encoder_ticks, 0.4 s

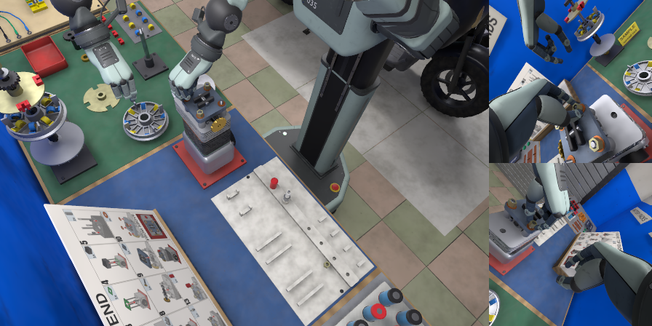R joints 116 11 34 50 -4 -68 -80, 614 -76 294, 0 0 -100, -1 100 0, 11, tips 13 23 104, 13 56 106, 5 37 63, -8 34 56. L joints 132 -3 59 101 61 1 16, 504 -26 261, 2 -1 -100, -100 -7 -2, 3, tips 13 -29 104, 14 -50 105, 6 -38 53, -9 -36 47. Torso joints 824. Base. Camera 723 452 880, -31 -37 -88, -80 59 4
3373,2169,2439,2616,2002,1278,1138,11,13,23,104,13,56,106,5,37,63,-8,34,56,3548,2009,2722,3192,2738,2062,2230,3,13,-29,104,14,-50,105,6,-38,53,-9,-36,47,824,0,0,2048

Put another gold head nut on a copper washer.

3374,2169,2439,2617,2002,1278,1138,11,13,23,104,13,56,106,5,37,63,-8,33,55,3547,2008,2721,3193,2737,2063,2230,6,13,-27,104,14,-52,106,6,-38,53,-9,-36,47,824,0,0,2048
